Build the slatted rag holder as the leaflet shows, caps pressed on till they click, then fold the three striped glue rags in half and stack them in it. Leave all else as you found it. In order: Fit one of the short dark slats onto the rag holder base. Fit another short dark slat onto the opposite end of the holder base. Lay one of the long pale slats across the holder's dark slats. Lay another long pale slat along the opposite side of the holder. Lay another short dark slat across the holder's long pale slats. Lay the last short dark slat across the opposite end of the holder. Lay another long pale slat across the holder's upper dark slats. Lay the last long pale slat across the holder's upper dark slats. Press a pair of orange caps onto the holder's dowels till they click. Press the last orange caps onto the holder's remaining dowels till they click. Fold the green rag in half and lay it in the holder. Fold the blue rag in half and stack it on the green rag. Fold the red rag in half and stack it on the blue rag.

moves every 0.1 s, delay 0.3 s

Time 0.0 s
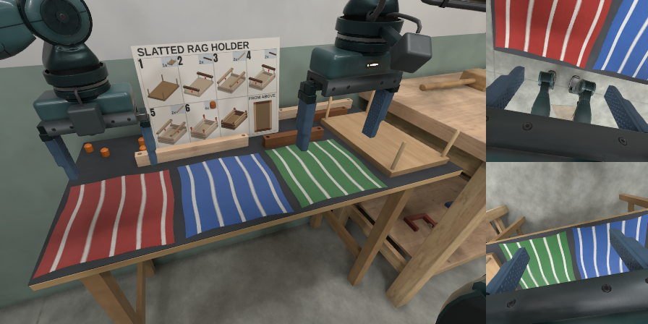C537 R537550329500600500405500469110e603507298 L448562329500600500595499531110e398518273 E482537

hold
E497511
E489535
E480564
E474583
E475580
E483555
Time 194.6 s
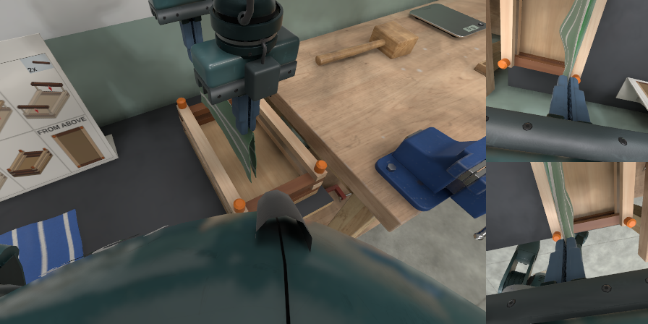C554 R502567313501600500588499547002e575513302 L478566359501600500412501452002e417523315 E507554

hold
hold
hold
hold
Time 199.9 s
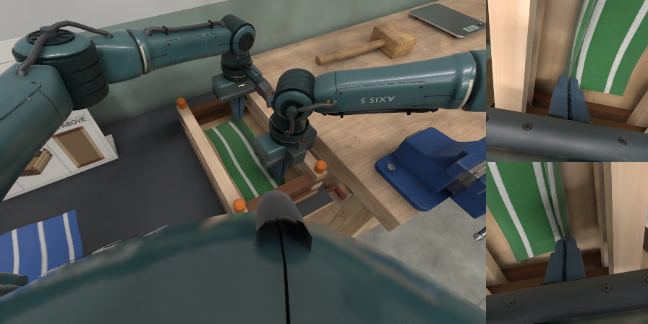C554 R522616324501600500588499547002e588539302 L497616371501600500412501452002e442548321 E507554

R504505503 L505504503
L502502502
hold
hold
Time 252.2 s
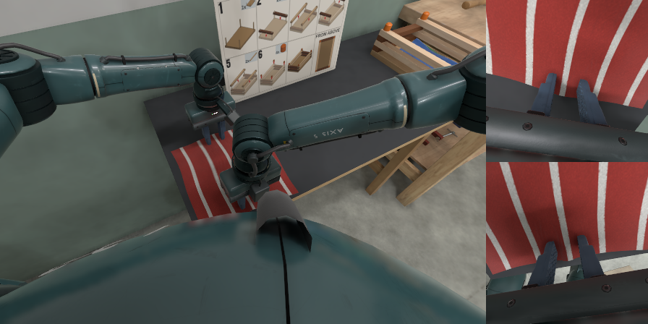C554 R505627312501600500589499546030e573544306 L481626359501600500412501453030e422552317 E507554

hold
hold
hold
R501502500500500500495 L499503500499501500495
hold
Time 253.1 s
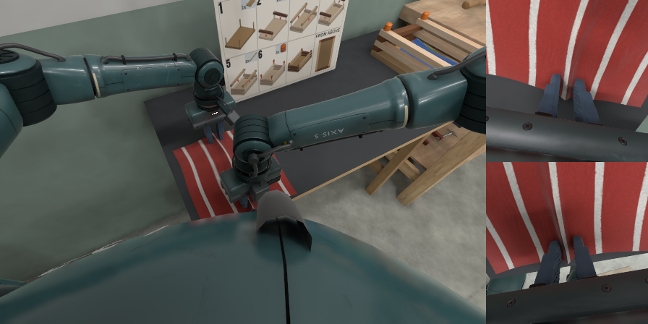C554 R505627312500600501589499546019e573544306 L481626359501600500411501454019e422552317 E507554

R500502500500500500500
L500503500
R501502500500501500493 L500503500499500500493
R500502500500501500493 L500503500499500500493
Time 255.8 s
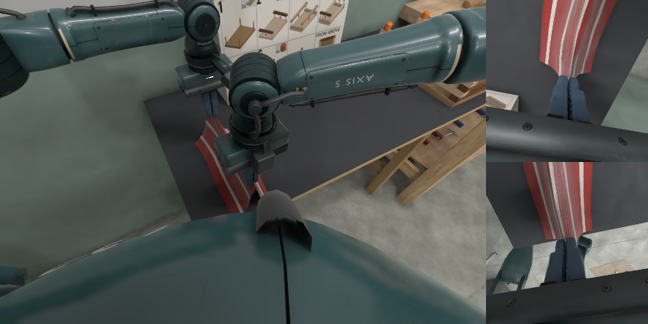C554 R505601312501600500589499546002e576529305 L481601359501600500411501453002e418541317 E507555

R500469500 L499468501e501482500
R500468501 L500468500
R500468501 L500468500
R500469501 L500469501
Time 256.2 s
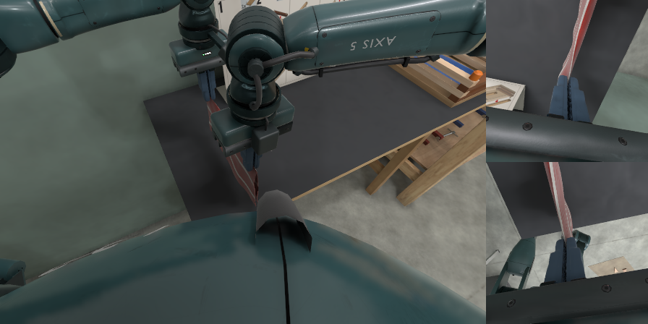C554 R505588312501600500589499546002e577523304 L481588359501600500411501453002e418536317 E507554

R500471500 L500470501
R500474500 L500474500
R500479500 L499480500
R500486500 L500486501
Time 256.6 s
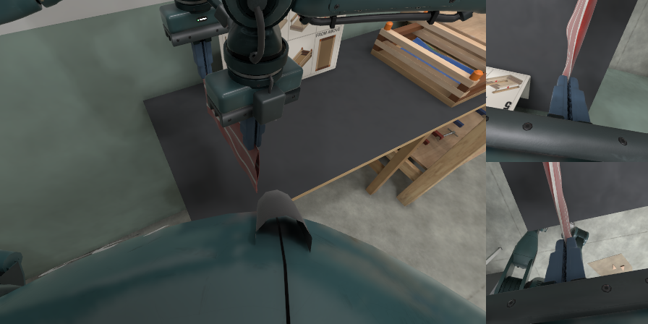C554 R505574313501600500589499546002e578516302 L481574359501600500412501453002e419528317 E507554

R500492500 L500492501
L500497500
hold
hold
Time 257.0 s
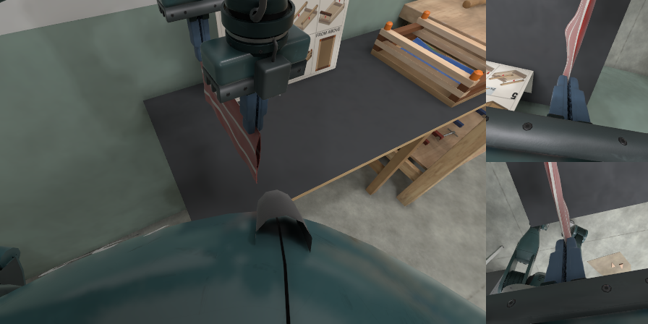C554 R505566313501600500589499546002e578511301 L481566359501600500411501453002e420524317 E507554

hold
hold
hold
hold
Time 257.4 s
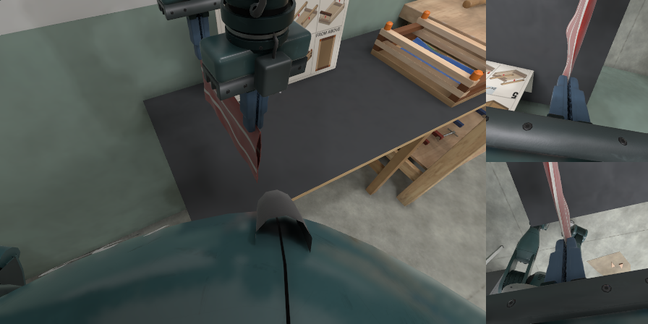C554 R505565313501600500589499546002e578511301 L481565359501600500411500454002e420524317 E507554

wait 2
B501499500
B502497500
B504495500
B506493500
B508490500
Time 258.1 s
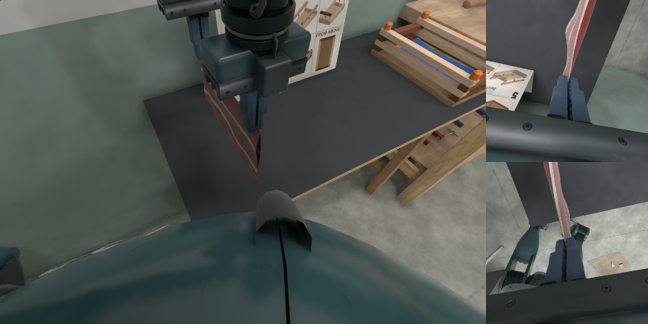C554 R505565313501600500589499546002e578511301 L481565359501600500411501454002e420524317 E507554

B510487499
B512485499
B514484500
B516482500
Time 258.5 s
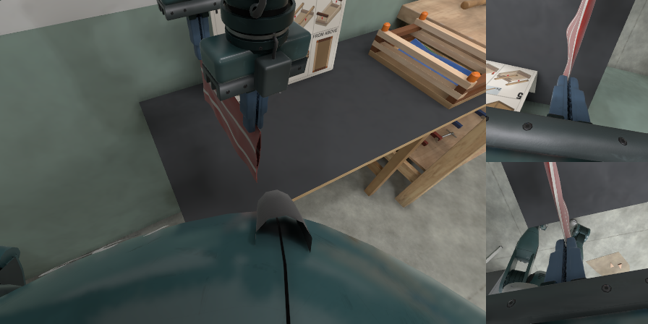C554 R505565313501600500589499546002e578511301 L481565359501600500411501453002e420524317 E507554

B517479500
B518477499
B520475499
B522474499
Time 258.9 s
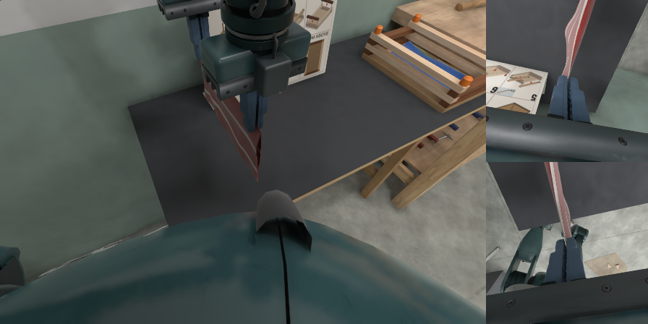C554 R505565313501600500589499546002e578511301 L481565359501600500411501454002e420524317 E507554

B523472500
B524470500
B525469499
B527467499
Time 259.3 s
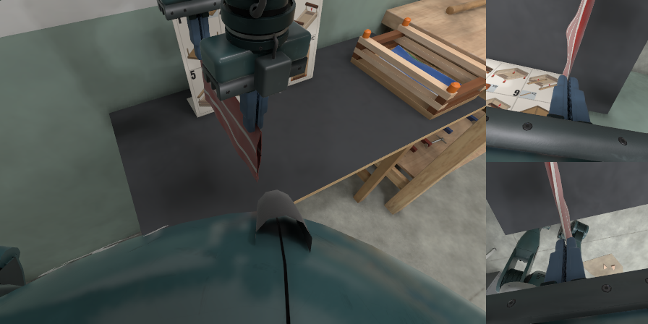C554 R505565313501600500589499546002e578511301 L481565359501600500411501454002e420524317 E507554

L500500501 B528466499
B529465499
R500500500 B530464499
B531462499
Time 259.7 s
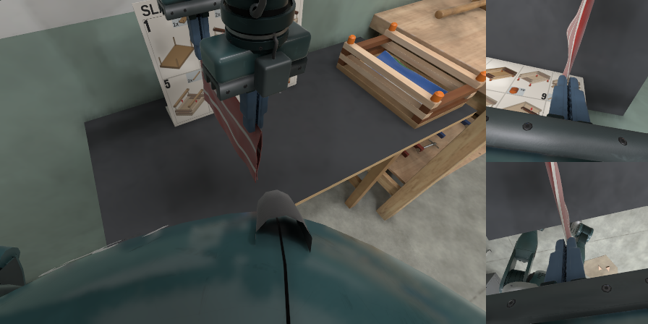C554 R505565313501600500589499546002e578511301 L481565359501600500411501454002e420524317 E507554

B531462499
B531462499
B532461499
B532461499
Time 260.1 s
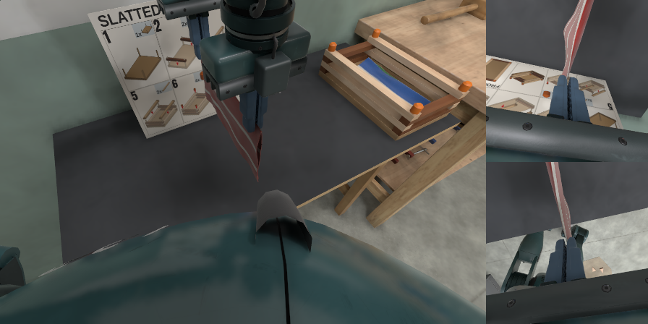C554 R505565313501600500589499546002e578511301 L481565359501600500411501454002e420524317 E507554

B532461499
B532461499
B532460500
B532461499
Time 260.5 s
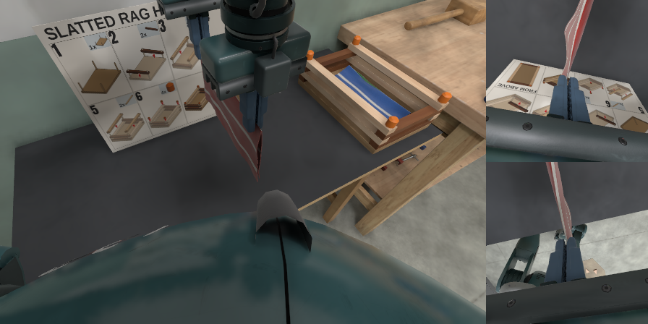C554 R505565313501600500589499546002e578511301 L481565359501600500411500453002e420524317 E507554

B532461499
B531462499
B530463499
B530464499
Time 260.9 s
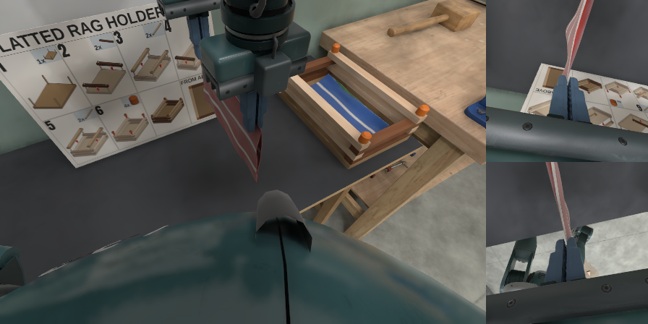C554 R505565313501600500589499546002e577511301 L481565359501600500411500453002e420524317 E507555

B529465499
B528466499
B527467500
B526468500
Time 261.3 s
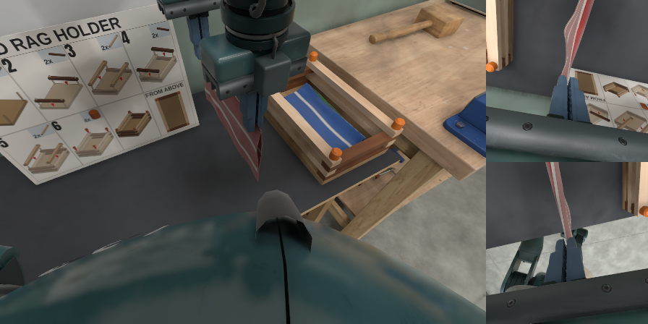C554 R505565313501600500589499546002e578511301 L481565359501600500411500453002e420524317 E507554

B524470499
B523472499
B522473499
B521475499
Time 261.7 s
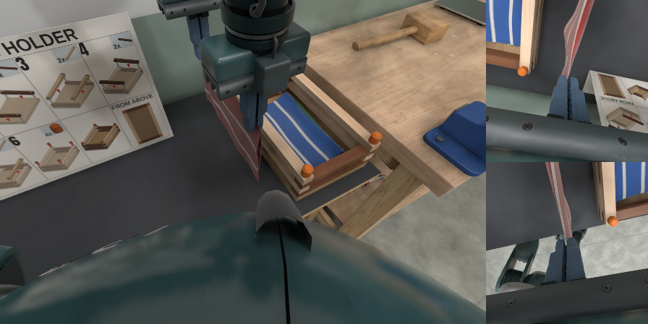C554 R505565313501600500589499546002e578511301 L481565359501600500411500453002e420524317 E507554

B519477500
B517479500
B515481500
B514483499
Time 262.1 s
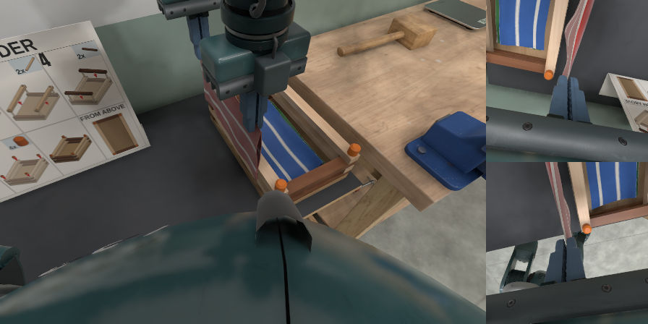C555 R505565313501600500589499546002e577511301 L481565359501600500411500453002e420524316 E507555

B512485499
B510487500
B508490500
B507493500
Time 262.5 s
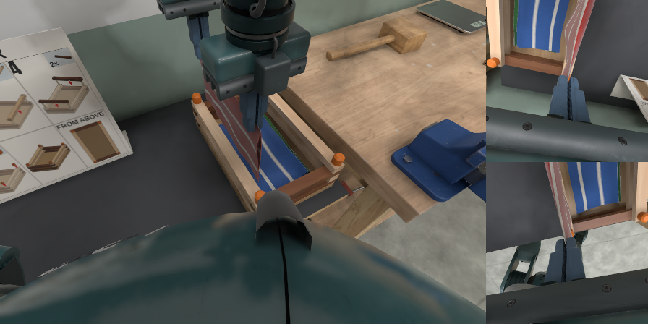C554 R505565313501600500589499546002e578511301 L481565359501600500411500453002e420524317 E507554

B505495500
B502497500
hold
hold
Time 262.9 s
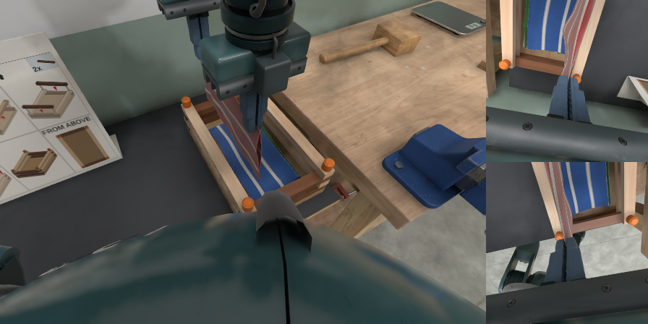C554 R505565313501600500589499546002e577511301 L481565359501600500411500453002e420524317 E507554

hold
hold
hold
hold
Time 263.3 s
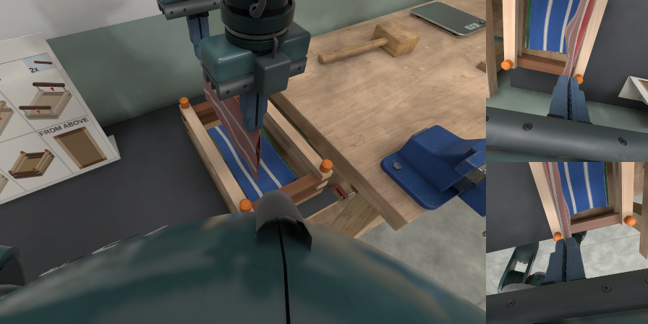C554 R505565313501600500589499546002e578511301 L481565359501600500411500453002e420524317 E507554

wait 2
R500503500 L500503500
R500507500 L499507500
R500514500 L499514500
R499521501500499500500 L499521500500499500500
R499525501 L498525500
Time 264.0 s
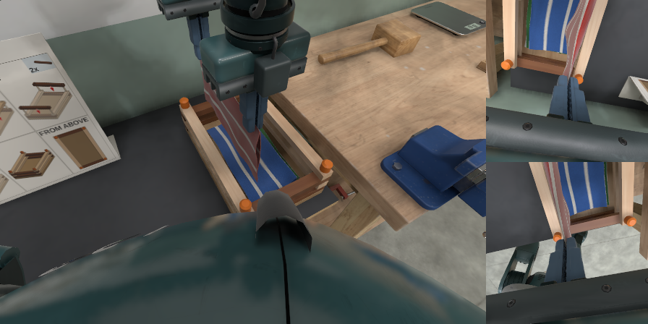C554 R505566313501600500589499546002e578511301 L481565359501600500411501453002e420524317 E507554

R500527501500499500500 L498527500
R500528500500499501500 L498528500501499500500
R500527500 L498527500
R501523501 L499523500
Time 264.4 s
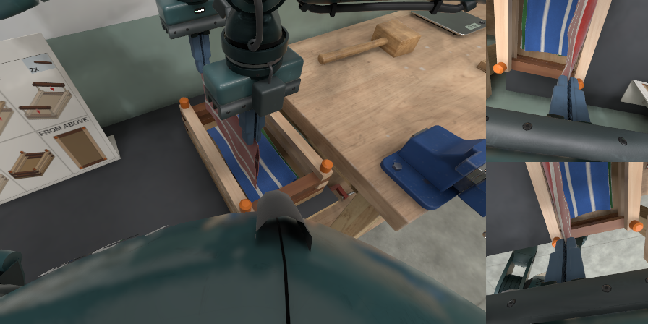C554 R505574313501600500589499546002e577515302 L480574359501600500412500453002e418528317 E507554

R502519502500499500500 L502518501e502504501
R504515502 L504516502
R506514503 L506514503
R507513504 L507513504
